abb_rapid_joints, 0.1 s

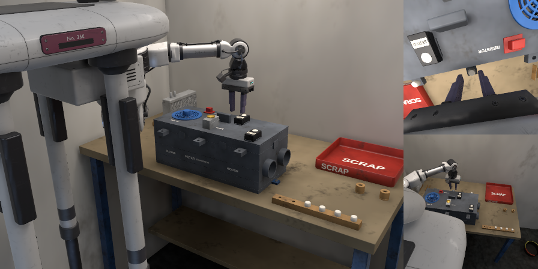R joints -48 103 88 92 -104 -92 -49, 778 10 175, -1 0 -100, -8 100 0, 34. Torso joints 633. Base. Camera -447 -881 670, 70 61 -37, 65 -76 -2
MoveAbsJ [-48.2,103.1,88.1,92.4,-103.6,-91.8,-49.0], vmax, fine, tool0;
g_MoveTo 34.1;
Set_torso [633.4];
Set_base [0.0,0.0,0.0];

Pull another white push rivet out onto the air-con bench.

MoveAbsJ [-48.5,101.4,89.6,93.0,-101.5,-90.3,-48.9], vmax, fine, tool0;
Set_base [-0.1,0.1,0.0];
